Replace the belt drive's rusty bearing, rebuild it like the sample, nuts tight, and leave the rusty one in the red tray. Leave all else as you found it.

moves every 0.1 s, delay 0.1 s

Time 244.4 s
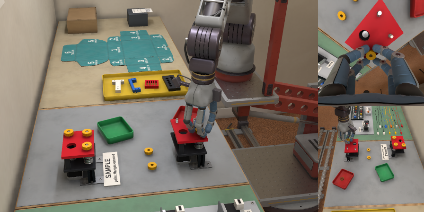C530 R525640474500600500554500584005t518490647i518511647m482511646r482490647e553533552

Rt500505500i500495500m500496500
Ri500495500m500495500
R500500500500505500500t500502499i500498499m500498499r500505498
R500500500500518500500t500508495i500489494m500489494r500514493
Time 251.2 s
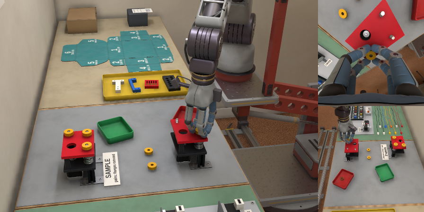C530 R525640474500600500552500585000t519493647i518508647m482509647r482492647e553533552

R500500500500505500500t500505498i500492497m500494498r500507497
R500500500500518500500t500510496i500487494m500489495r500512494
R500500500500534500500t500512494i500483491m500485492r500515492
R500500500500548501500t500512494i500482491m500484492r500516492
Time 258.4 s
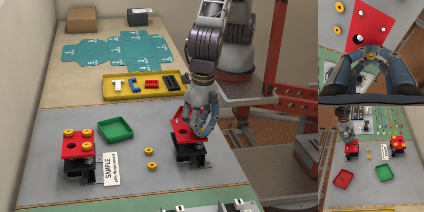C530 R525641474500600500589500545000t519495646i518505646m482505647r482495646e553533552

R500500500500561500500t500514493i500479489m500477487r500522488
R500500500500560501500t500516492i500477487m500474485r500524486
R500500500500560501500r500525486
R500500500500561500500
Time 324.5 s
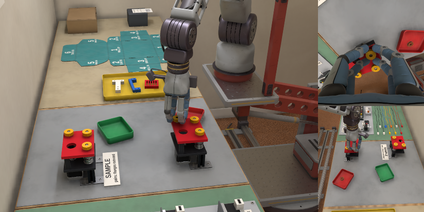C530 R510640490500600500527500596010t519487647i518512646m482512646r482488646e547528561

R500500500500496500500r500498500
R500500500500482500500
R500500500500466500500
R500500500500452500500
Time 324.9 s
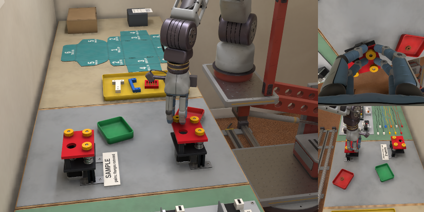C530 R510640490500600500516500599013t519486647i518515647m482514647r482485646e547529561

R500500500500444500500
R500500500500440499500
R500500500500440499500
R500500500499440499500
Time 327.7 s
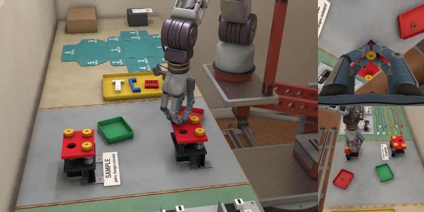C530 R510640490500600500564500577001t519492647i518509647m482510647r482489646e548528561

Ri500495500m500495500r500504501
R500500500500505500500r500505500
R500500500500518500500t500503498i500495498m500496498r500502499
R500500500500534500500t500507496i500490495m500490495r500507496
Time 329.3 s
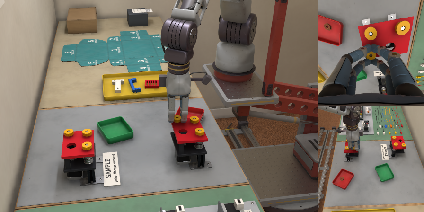C530 R510640490500600500490500400000t519495647i518505647m482505646r482494646e548529561

R500500500500561501500
R500500500500561501500
R500499500500560500500
R500500500500560500500
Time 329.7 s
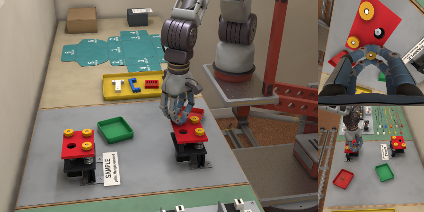C530 R510640490500600500417500444000t519495647i518505647m482505646r482494646e548529561

R500500500500561500500
R500500500501561501500
R500500500501560501500
R500500500500560501500
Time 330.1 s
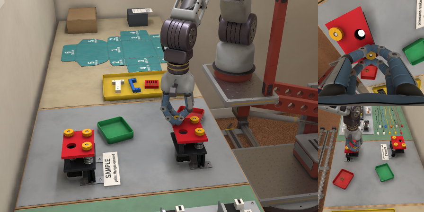C530 R510640490500600500404500529000t519495647i518505647m482505646r482494646e547529561

R500499500500561501500
R500499500500561500500
R500500500500560500500
R500500500500557501500t500517491i500476486m500477487r500521488
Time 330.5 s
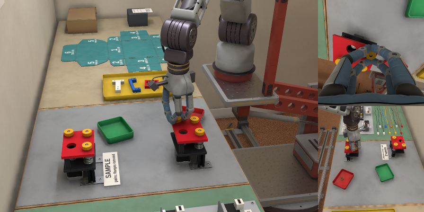C530 R510640490500600500452500588000t519495647i518505647m482505646r482494646e547529561

R500500500500549501500t500509494i500485491m500486492r500513493
R500499500500538500500t500497499i500500498m500501498r500499499
R500500500500520500500t499491500i500509500m500509500r500492501
R500500500500506500500t499491500m500509500r500492501
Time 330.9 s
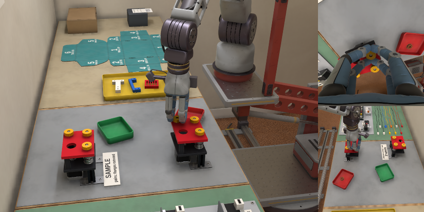C530 R510640490500600500525500597000t519493646i518506646m482506646r482493645e548528561

Ri500508501m500508501
Rm500504501r500496501
R500500500500496500500
R500500500500482500500r500499500
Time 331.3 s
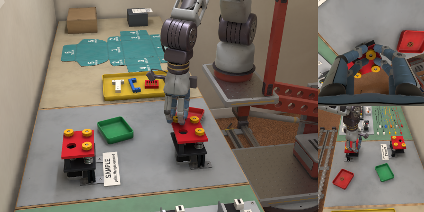C530 R510640490500600500526500597013t518485646i518514647m482514646r482486647e548528561

R500500500500466500500
R500500500500452499500
R500500500500444499500
R500500500500440500500
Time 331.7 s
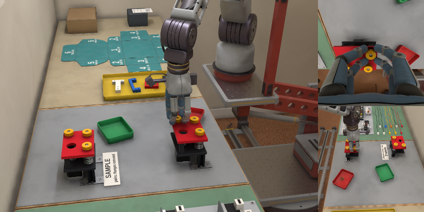C530 R510640490500600500472500596014t518485646i518515647m482515647r482485647e547529561

R500500500500440500500
R500500500500440499500
R500500500500440499500
R500500500499439499500
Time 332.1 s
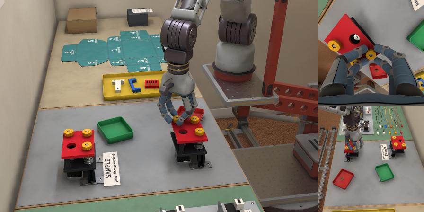C530 R510640490500600500408500540014t518485646i518515647m482515647r482485647e547529561

R500500500499439499500
R500500500500440500500
R500500499500440500500
R500500499500440499500
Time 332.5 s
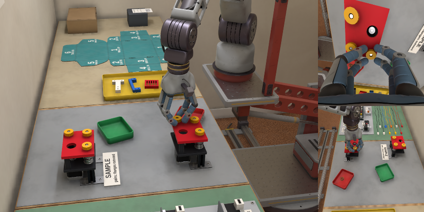C530 R510640490500600500411500454014t518485646i518515647m482515647r482485647e548529561

R499500500500440499500
R500500501499439499500
R500500500499439499500
R500500500500440500500
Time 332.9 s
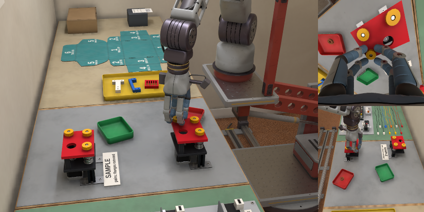C530 R510640490500600500480500402014t518485646i518515647m482515647r482485647e547529561

R500500500500440500500
R500500500500440500500
R500500500500440499500
R500500500500439499500
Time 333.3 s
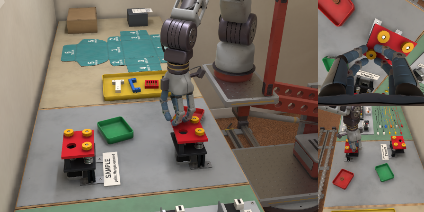C530 R510640490500600500562500422014t518485646i518515647m482515647r482485647e547529561

R500500500500439499500
R500500500500440500500
R500500500499440500500
R500500500499440499500
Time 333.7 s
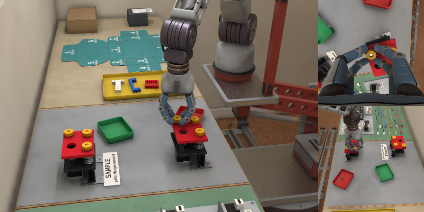C530 R510640490500600500600500499014t518485646i518515647m482515647r482485647e547529561

R500500500500442499500t500501500i500497500m500497500r500502500
R500500500500450500500t500504500i500495500m500495500r500505500
R500500500500463500500i500495500m500495500
R500500500500480500500t500504501i500494500m500494500r500505500
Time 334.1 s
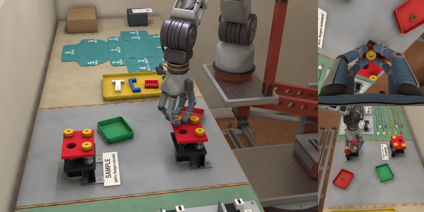C530 R510640490500600500572500569009t518487646i518512647m482512647r482488647e547529561

Rt500504501i500494500m500494500r500505500
Rt500504500i500494500m500494500r500505500
Rt500506500r500505500
R500500500500505500500t500505498i500492497m500492497r500507497
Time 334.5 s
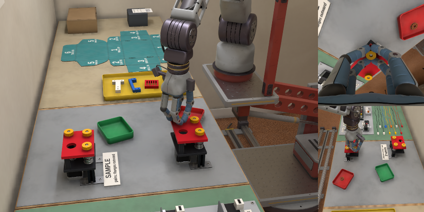C530 R510640490500600500564500577000t518492647i518507647m482507648r482492647e547529561

R500500500500519500500t500510495i500485492m500484492r500515493
R500500500500534500500t500514493i500480489m500479489r500520490
R500500500500548501500i500481490
R500500500500556501500m500481490
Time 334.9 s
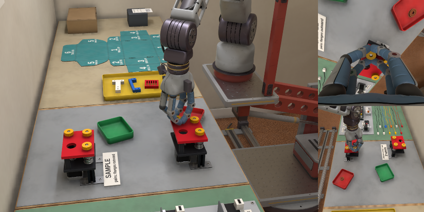C530 R510640490500600500582500558000t518494646i518505647m482505647r482494647e547529561

R500500500500559500500i500481490m500480490
R500500500500560500500t500515493i500479489m500478488r500521489
R500500500501561500500t500516492i500476487m500475486r500523487
R500500500501561501500t500517491i500475485m500474485r500524486
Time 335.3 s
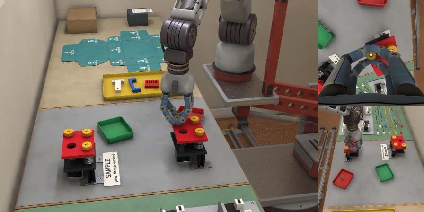C530 R510640490500600500594500467000t518494646i518505647m482505647r482495646e547529561

R500500500500561501500
R500500500500560501500
R500500500500560500500
R500500500500560500500
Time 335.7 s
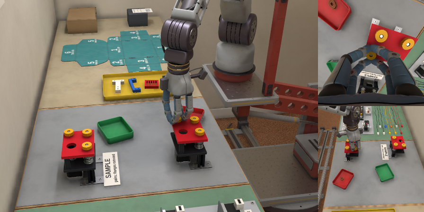C530 R510641490500600500534500406000t518494646i518505647m482505647r482495646e548529561

R500500500500561500500
R500500500500561501500
R500500500500560501500
R500500500500560500500
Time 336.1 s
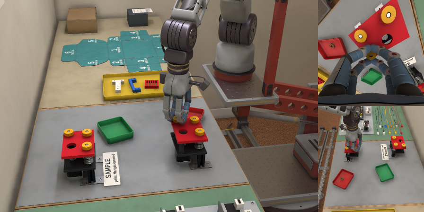C530 R510641490500600500449500414000t518494646i518505647m482505647r482495646e547529561

R500500500500561500500
R500500500501561500500
R500500500501560501500
R500500500500560501500
